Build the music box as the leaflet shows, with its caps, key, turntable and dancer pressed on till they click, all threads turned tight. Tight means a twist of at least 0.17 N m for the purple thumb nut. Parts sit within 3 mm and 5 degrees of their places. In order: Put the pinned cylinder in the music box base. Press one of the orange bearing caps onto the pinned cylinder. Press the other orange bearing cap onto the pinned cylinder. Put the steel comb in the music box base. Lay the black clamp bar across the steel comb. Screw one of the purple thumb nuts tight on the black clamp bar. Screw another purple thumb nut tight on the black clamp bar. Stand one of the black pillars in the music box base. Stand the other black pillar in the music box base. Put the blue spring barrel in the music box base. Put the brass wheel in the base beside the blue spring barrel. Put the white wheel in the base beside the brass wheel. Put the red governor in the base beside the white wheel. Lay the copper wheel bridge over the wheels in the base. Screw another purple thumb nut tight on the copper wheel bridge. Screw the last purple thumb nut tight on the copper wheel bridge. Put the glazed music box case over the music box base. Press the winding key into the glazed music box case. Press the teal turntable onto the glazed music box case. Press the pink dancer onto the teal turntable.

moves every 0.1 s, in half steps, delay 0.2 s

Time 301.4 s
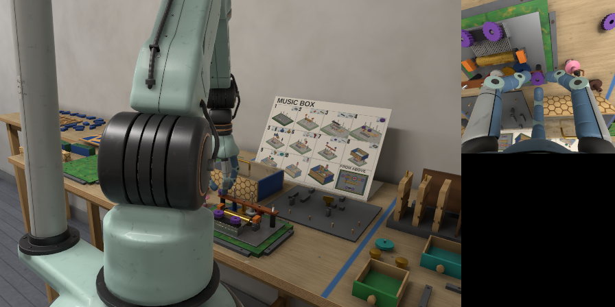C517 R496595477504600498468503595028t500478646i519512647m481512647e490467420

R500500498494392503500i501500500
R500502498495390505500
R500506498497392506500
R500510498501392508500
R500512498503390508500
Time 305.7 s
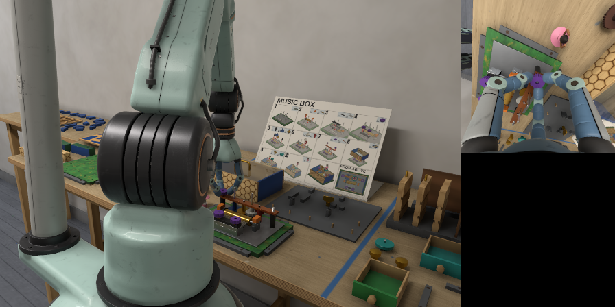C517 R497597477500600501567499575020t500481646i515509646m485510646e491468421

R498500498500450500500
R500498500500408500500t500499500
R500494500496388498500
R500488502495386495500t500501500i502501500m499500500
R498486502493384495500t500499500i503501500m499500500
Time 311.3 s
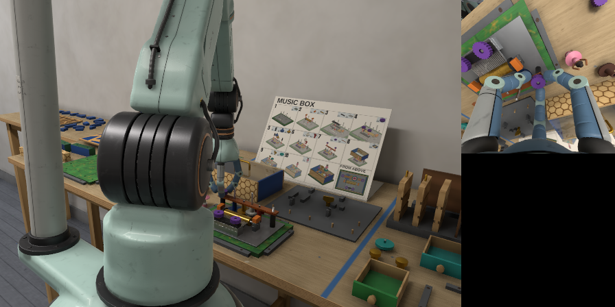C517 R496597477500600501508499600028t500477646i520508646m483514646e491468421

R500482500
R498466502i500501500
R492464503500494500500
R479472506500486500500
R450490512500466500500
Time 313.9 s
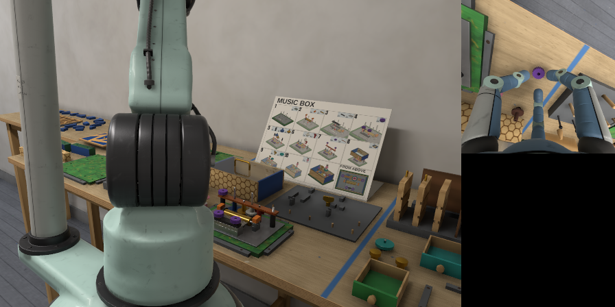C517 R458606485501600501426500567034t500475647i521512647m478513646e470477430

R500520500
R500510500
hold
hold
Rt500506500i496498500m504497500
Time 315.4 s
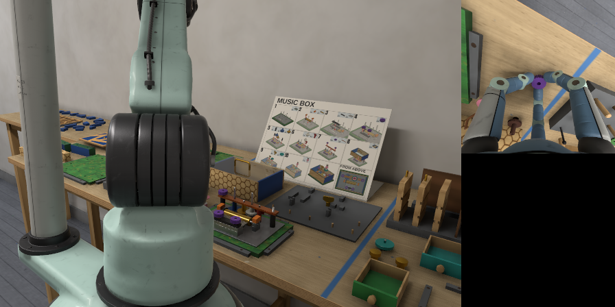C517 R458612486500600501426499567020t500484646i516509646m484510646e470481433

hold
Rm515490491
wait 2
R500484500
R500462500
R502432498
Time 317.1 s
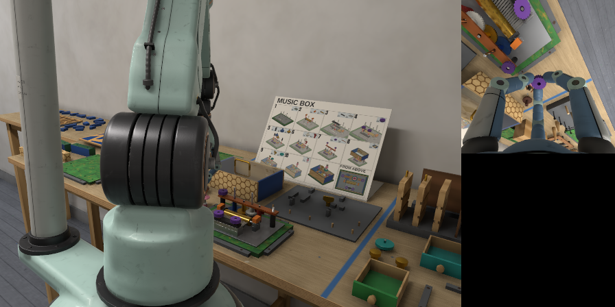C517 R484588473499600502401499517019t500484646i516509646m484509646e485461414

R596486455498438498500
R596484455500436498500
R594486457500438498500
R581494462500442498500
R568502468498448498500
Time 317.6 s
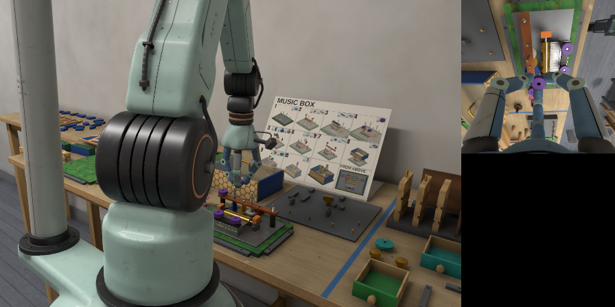C517 R510584461500600501408500460019t500484646i515509646m484509646e495457404

R549510478498462498500
R532520486498476498500
R521532491500488498500
R515538494
R509536495500500500500
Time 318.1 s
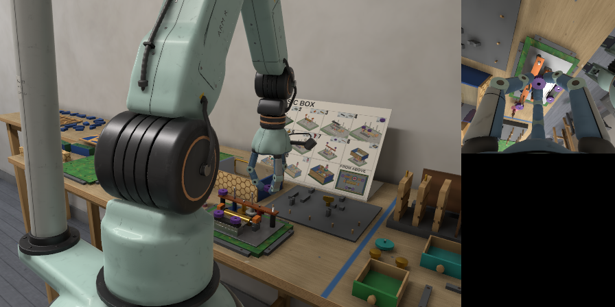C517 R527585454500600501432501427019t500484646i515509646m484509646e502457402

R504528499
R500516500
hold
hold
hold
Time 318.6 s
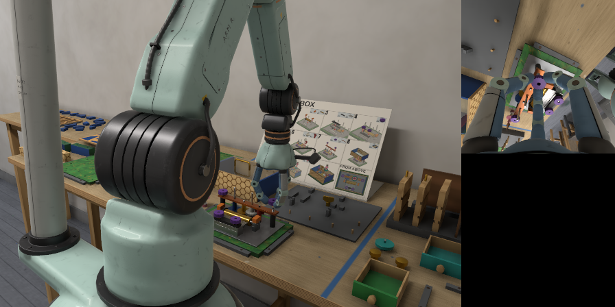C517 R529593453500600501433501426019t500484646i515509646m484509646e506461406

hold
R504504502
R505508505
R504510502500500502500
R500512500
R500512500
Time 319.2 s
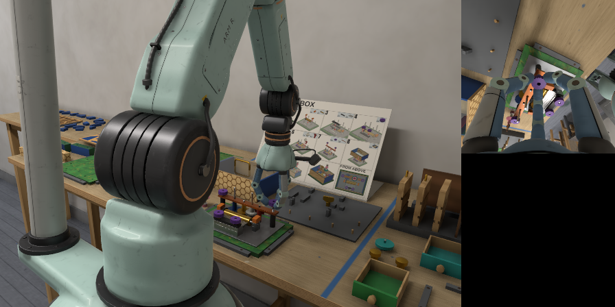C517 R529594453501600501433501426019t500484646i515509646m484509646e506461407

R500512500
hold
hold
hold
R498500500500546500500
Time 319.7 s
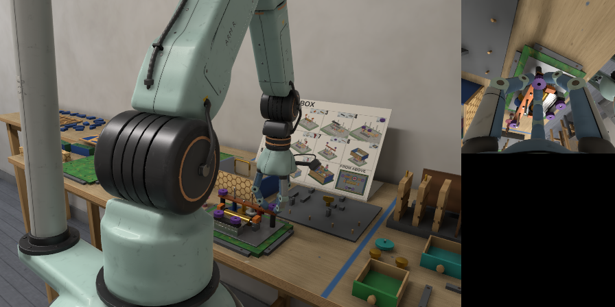C517 R529597453500600500433500426019t500485646i515510646m483509646e507463409

R496500500500592500500t500511495m517491491
R496500500500610500500
R496500500500612500500
R496500501500612500500i482494491m515491492
R498500502498612500500
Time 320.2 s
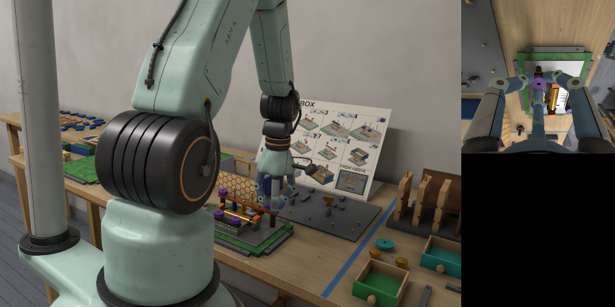C517 R529597453500600501405500470019t500484646i516508646m485510646e507463408

R498500502498612500500
R498500504500610500500
R498500504500612500500
R500500504500610500500i482496491m514491492
R500500504500610500500
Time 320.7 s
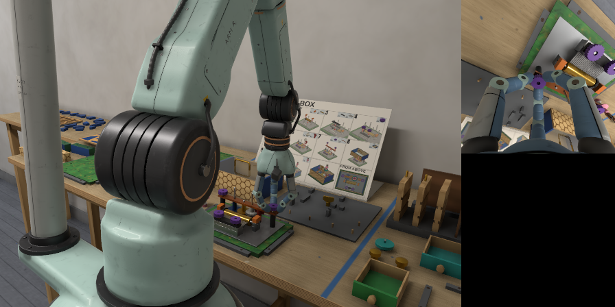C517 R529597453500600500426500567019t500483646i516508646m485509646e507463409

R500500504502612500500
R501500504502612500500
R501500504500610500500
R501500504500610500500
R501500504500612500500
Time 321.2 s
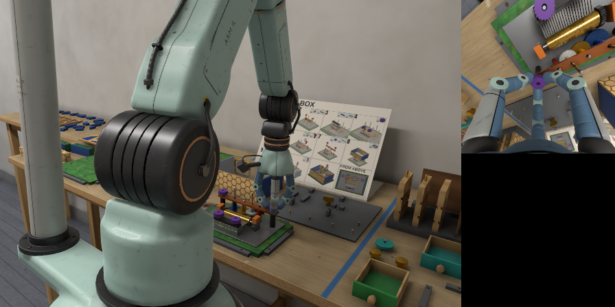C517 R529597453500600500528500596019t500483646i515508646m484509646e507463409

R504500502502612500500
R504500502502612500500
R504500502500612500500
R504500500500610500500
R502500500500610500500
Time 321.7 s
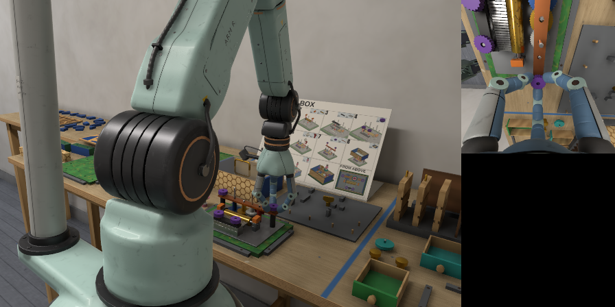C517 R529597453500600501597500525019t500483646i515509646m484509646e507463409

R502500500500612500500
R502500498500612500500
R502500498500612500500
R500500498498610500500t500513494i484495493m515491492
R500500498498610500500
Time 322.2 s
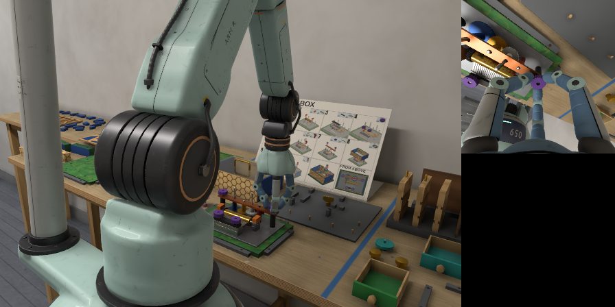C517 R529597453500600501578501437019t500483646i515509646m484509646e507463409

R500500498500610500500
R500500498500606500500
R498500498498566500500
R498500498498524500500
R498500498500504500500
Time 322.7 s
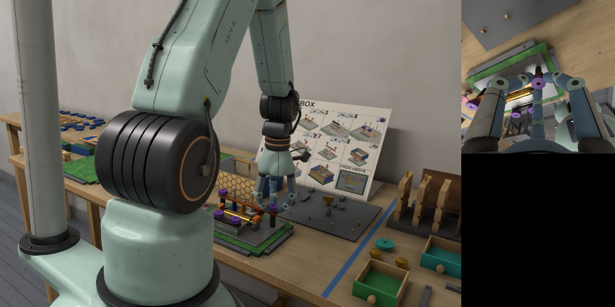C517 R529597453500600501489501401019t500483646i515509646m483508646e507463408

Ri484494492
hold
Rt500510496i488495494m512494494
Rt500503498i496498498m504498498
R498500498500498500500t500499500i501501500m499500500
Rt500497500i502502500m497501500
R500500500500490500500t500496500i504503500m496502500
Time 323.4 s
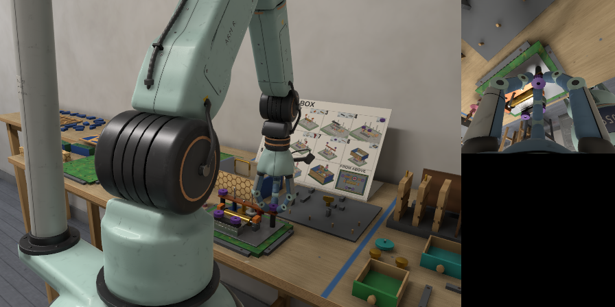C517 R529597453500600501478501402021t500482647i516509646m483509646e507463409

R500500500500450500500
R500498500500408500500m499501500
R502498500500390500500t500498500m500501500
R502498500500386500500t500498500m500501500
R502500500500386500500
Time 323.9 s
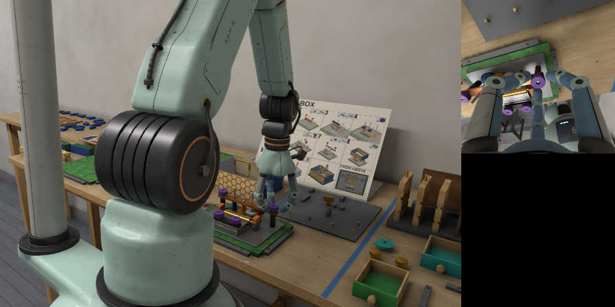C517 R529597453500600501525501403029t500478647i520512646m480511646e507462408

R500500502500384500500
R500500502500384500500
R500500500502384500500
R500500500502384500500
R500500500500386500500
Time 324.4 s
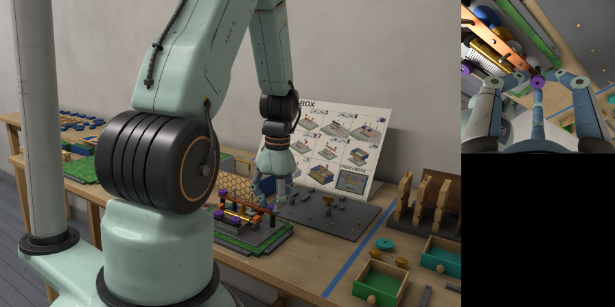C517 R529597453500600500597500475031t500476647i520512646m480511646e507463409

R500500502500384500500
R500500502500386500500
R500500502500386500500
R500500500500384500500
R500500500500386500500
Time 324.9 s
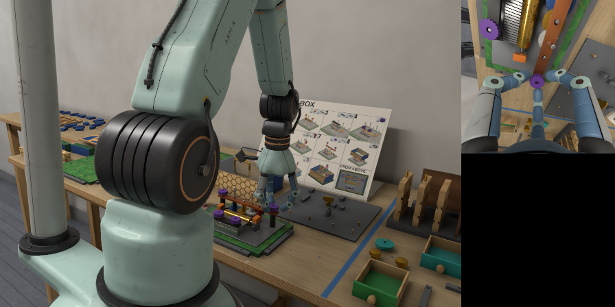C517 R529597453500600501569499573031t500476647i520512646m480511646e507463409

R498500500500384500500
R498500500500384500500
R498500500500386500500
R500500500500386500500
R500500500500386500500
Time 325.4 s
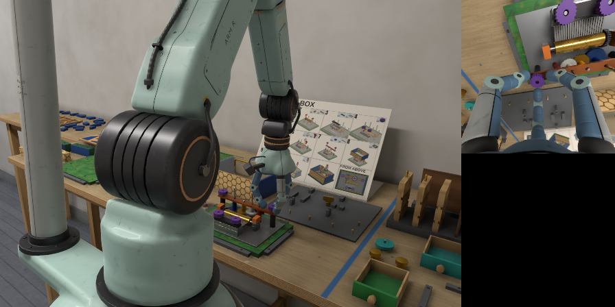C517 R529597453500600501469500595031t500476647i520512646m480511646e507463409

R500500500500386500500
R498500498502386500500
R498500498502386500500
R500500498500384500500
R500502500500384500500
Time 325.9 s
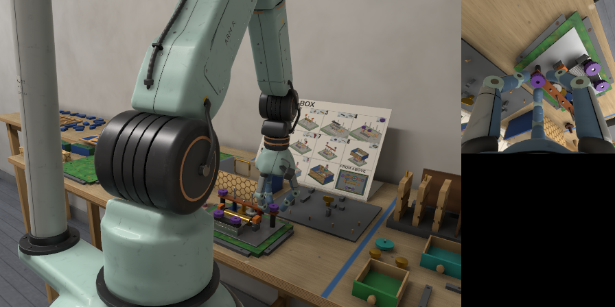C517 R529597453500600501402500519031t500476647i520512646m480511646e507462408

R500502500500394500500
R500502500500434500500
R500500500500476500500
hold
hold
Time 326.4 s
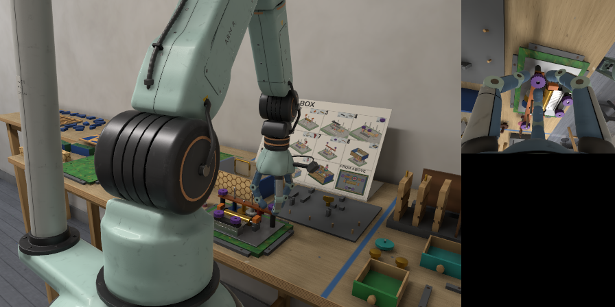C517 R529597453500600500420500440031t500476647i520512646m480511646e507463409

Rt500505500i496498500m504498500
R500500500500502500500
R500500500500504500500t500505500i496498500
Ri496498500m504498500
R500500500500502500500t500500499i499500500m504498500
R500500500500510500500
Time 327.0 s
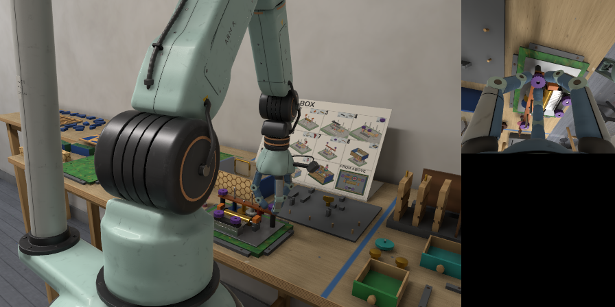C517 R529597453500600500419500441023t500480647i517510647m483510646e507463409

R500500500500548500500t500505498i495497497m504498498
R500500500500590500500t500512496i487492493m511494494
R500500500500612500500t500515494i482490490m515490490
R500500502500614500500t500516493i481490490m516489490
R500500502500614500500t500517492i479489488m518488488
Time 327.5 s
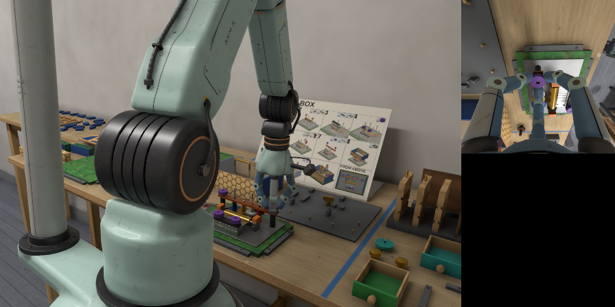C517 R529597453500600501402500483020t500482646i516509646m486509646e507463409

R500500502498616500500i478488487m518487488
R500500500498616500500
R500500502500616500500t500518491
R500500502500616500500
R500500500500614500500t500518491i480489488
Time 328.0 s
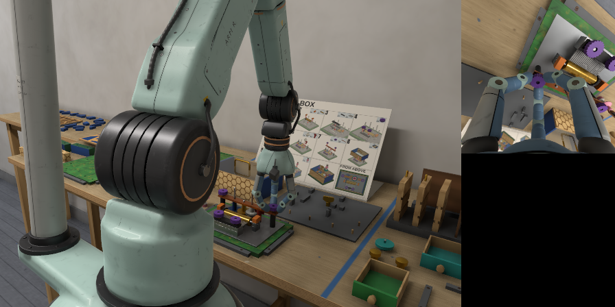C517 R529597453500600500429500570019t500482646i515509646m486508645e507463409

R500498502500614500500
R500498502500616500500
R500500502500616500500
R500500502502616500500
R500498502502616500500
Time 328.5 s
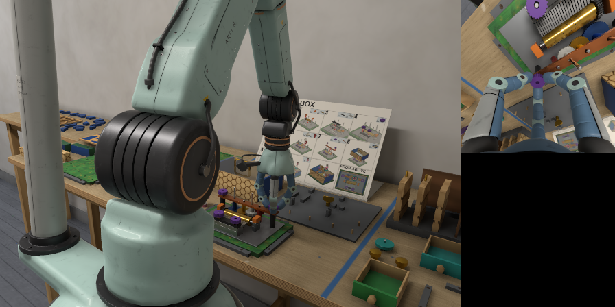C517 R529597453500600500527500596019t500482646i515509646m486508646e507463409

R500498502500614500500
R500500502500614500500i481487488
R500498502500616500500
R500498502500616500500
R500500502500612500500
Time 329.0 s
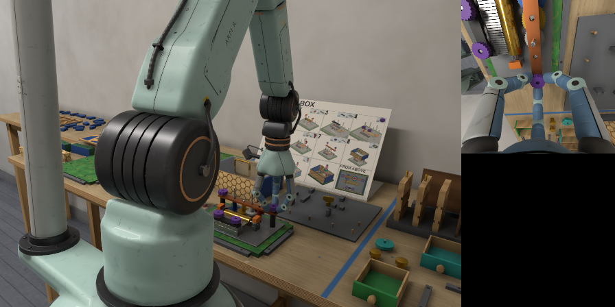C517 R529597453500600500597500522019t500482646i515509646m485508646e507463409

R500498500500614500500
R500498500500616500500
R500500502500614500500
R500498502500616500500
R500498500500614500500
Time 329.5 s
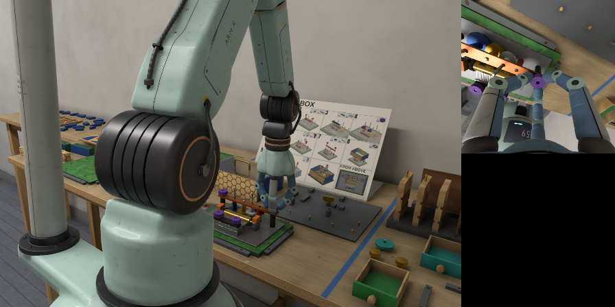C517 R529597453499600501567501425019t500482646i515508646m485508646e507463409

R500498500498608500500
R500498500498568500500
hold
hold
hold
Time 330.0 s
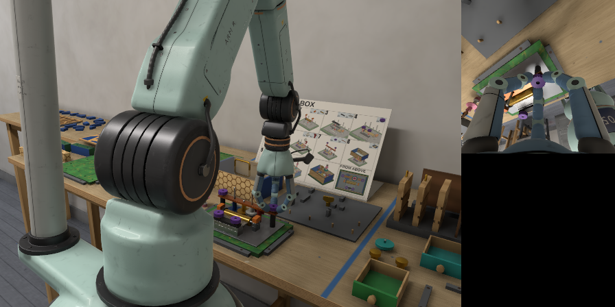C517 R529597453500600501480500402019t500482646i516508646m485508646e507463409

Rt500509496i489494495m510493495
R500498500500498500500t500499500i499500500m501500500
Rt500498500i502501500m498501500
R500500500500490500500t500496500i504501500m497502500
R502500500500452500500i503501499m497501499
R502498500500410500500
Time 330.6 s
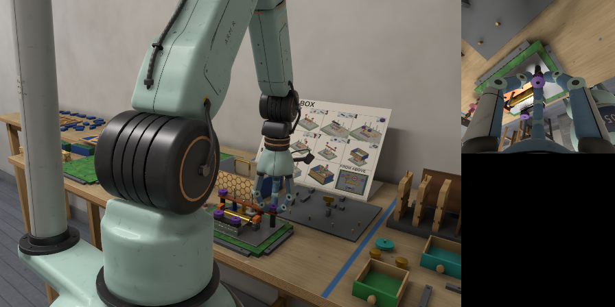C517 R529597453500600501479501402022t500480647i517509647m484509647e507463409

R502498500500388500500t500499500i501501500m498501500
R500500500502384500500t500499500i501502501m498501501
R500500500502384500500t500499500m498501501
R502500500500386500500t500499500m499501500
R502500502500384500500m499501500
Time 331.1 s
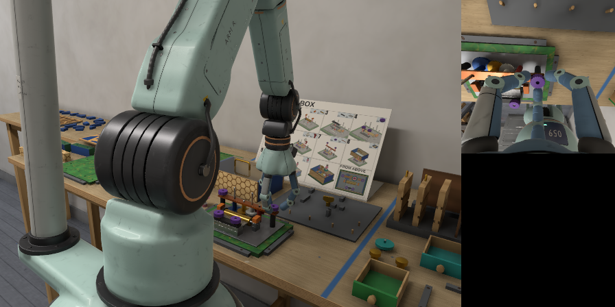C517 R529597453500600501554501416029t500477647i520510646m481511646e507463408

R500500502500384500500
R500500500500384500500
R500500500500384500500
R500500502502386500500
R498500502502386500500
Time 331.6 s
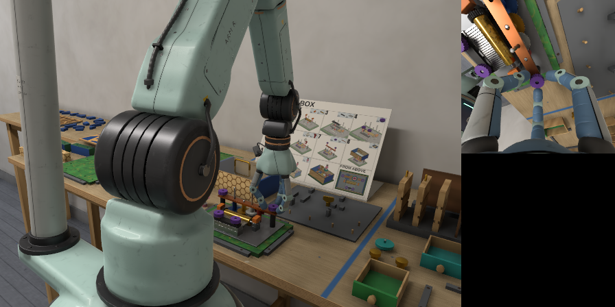C517 R529597453500600500600500507031t500476647i520512647m479512646e507463409

R500500500500386500500
R500500500500384500500
R500500502500386500500
R498500500500384500500
R498500500500386500500
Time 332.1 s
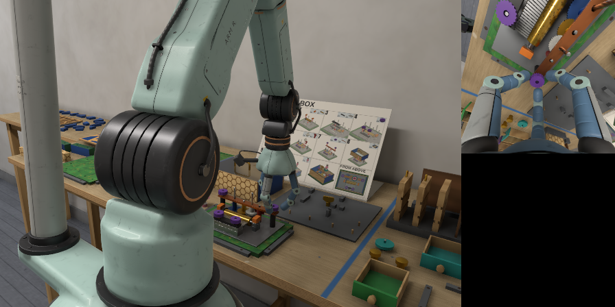C517 R529597453500600501543499590031t500476647i520512647m479512646e507463409

R498500500500384500500
R500500500500386500500
R500500500500386500500
R498500500500386500500
R498500498502384500500
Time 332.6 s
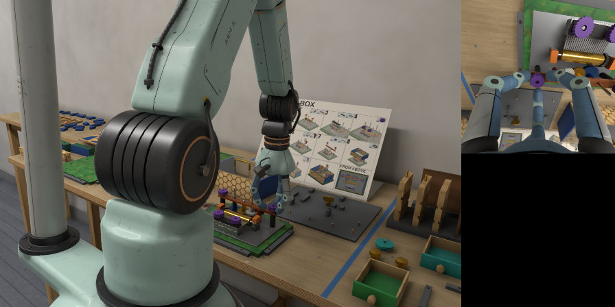C517 R529597453500600500441499581031t500476647i520512647m479512646e507463409

R500500498502384500500
R500500498500384500500
R500502500500386498500
R500502500500394500500
R500500500500434500500
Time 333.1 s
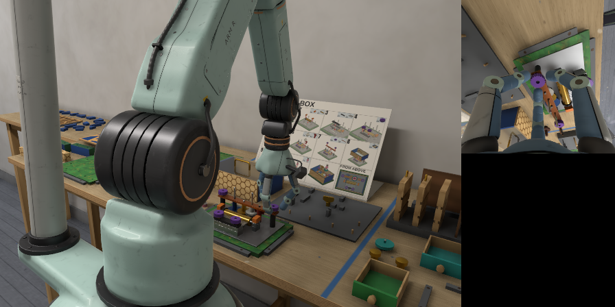C517 R529597453500600500403500476031t500476647i520512647m479512646e507463409

R500500500502474500500
hold
R500500500500500500500
Rt500505500i495497500m504498500
R500500500500502500500
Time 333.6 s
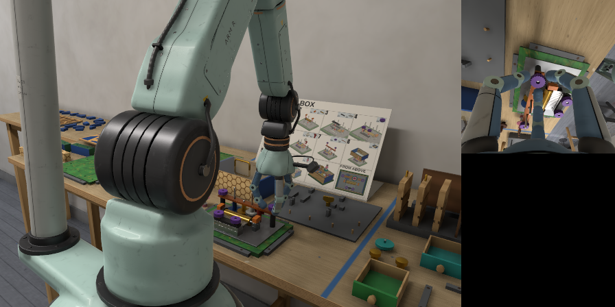C517 R529597453500600501420500440031t500476647i520512647m479512646e507463409

Rt500505500i495497500m504498500
R500500500500502500500t500501500i499499500m504498500
R500500500500504500500m504498500
Rm504498500
R500500500500510500500t500505498i493496497m504498498
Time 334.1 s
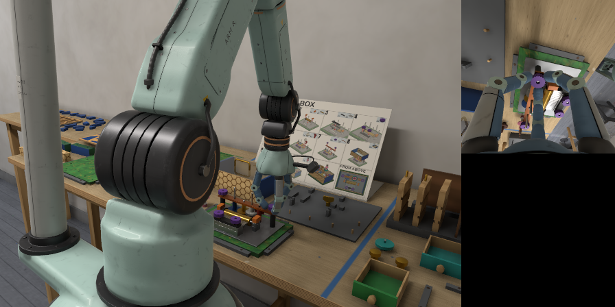C517 R529597453500600501420500441023t500480647i517510648m484509647e507463409

R500500500500548500500t500511495i485492492m511493493
R500500500500590500500t500514494i482490490m514491491
R500500502498612500500
R500500502498614500500t500514494i481490490m515490491
R500500500500616500500t500516492i479489488m517489489
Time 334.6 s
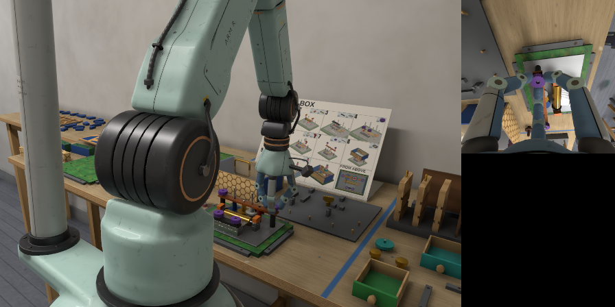C517 R529597453500600501402500482019t500481646i516509647m486509646e507463409

R500498500500614500500t500517491i478487486m518488488
R500498500500614500500
R500498502500614500500i479487487m519489488
R500498502500614500500
R500498500500616500500
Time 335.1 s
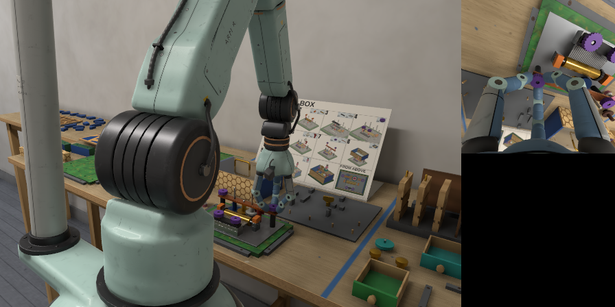C517 R529597453500600501446500584019t500481646i515509646m486508646e507463409

R500498500500614500500
R500498500500616500500
R500498500500614500500
R500498502500614500500
R500498502500614500500
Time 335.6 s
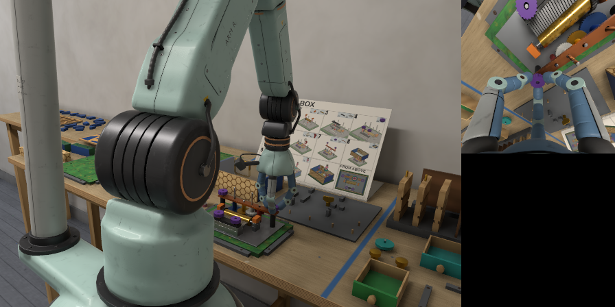C517 R529597453500600500539500592019t500482646i515508646m486508646e507463409

R500498500500616500500
R500498500500616500500
R500498500500616500500
R500498500500614500500
R500498502500616500500
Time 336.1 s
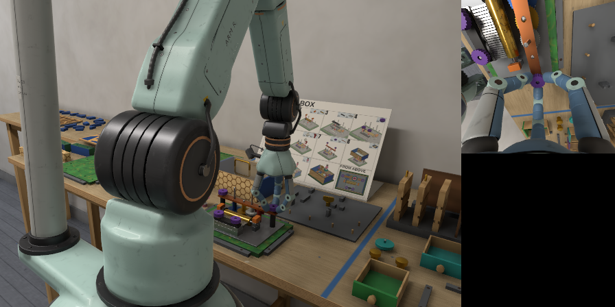C517 R529597453500600500599500512019t500482646i515509646m486508646e507463409

R500498502500614500500
R500498500500616498500m519487488
R500498500500614498500
R500498502500614500500
R500498500500614500500
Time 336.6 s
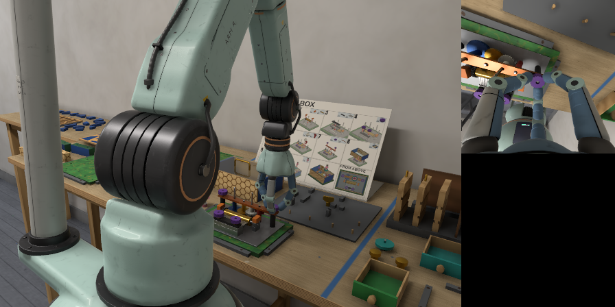C517 R529597453500600501558500418019t500482646i515509646m486508646e507463409

R500498500500608500500
R500498500500568500500
R500498500500526500500
hold
Rt500515493i483488489m516490490
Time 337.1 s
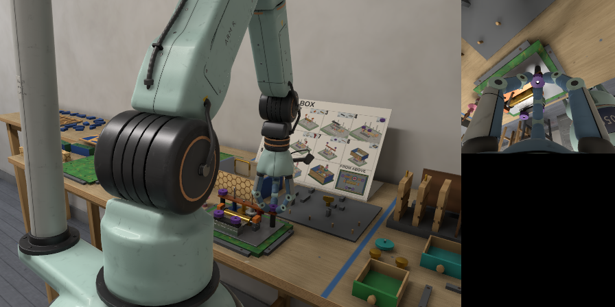C517 R529597453500600501479501402019t500482646i515509646m485508646e507463409

Rt500512495i486489492m513492493
hold
R502496500
Rm513492492
Rt500514494i484490491m515491491
Rt500515492i482489489m517490489
Rt500517492i480487488m519488488
Rt500518491i479487487m520488487
Rt500509496i489493494m510494494
R502498500500498500500t500499500i500500501m500500501
R502498502t500497500i502501500m498501500
R500498502500498500500t500496500i504502500m497502500
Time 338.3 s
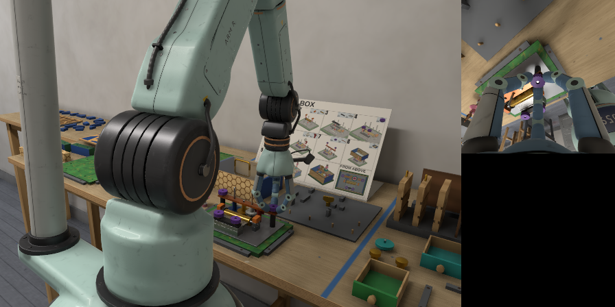C517 R529597453500600501478501402020t500482646i516508647m485508646e507463409

R500500500500472500500t500496500i504502499m497502499
R500500500500428500500t500498500
R500500500500398500500t500499500i503501500m498501500
R500498500500386500500i501501500
R500498498500384500500m499501500
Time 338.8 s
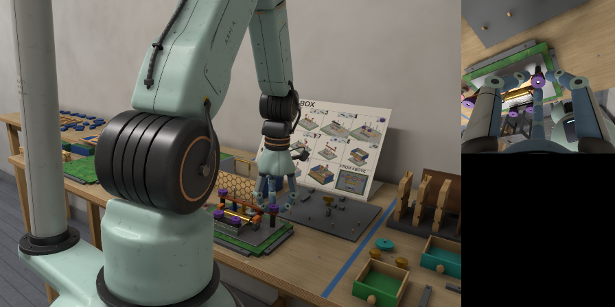C517 R529597453500600501514501401029t500477646i520511647m481511646e507463409

R500500500500384500500t500499500
R500500500500386500500
R500500500500384500500
R500500500502384500500
R500500500500386502500
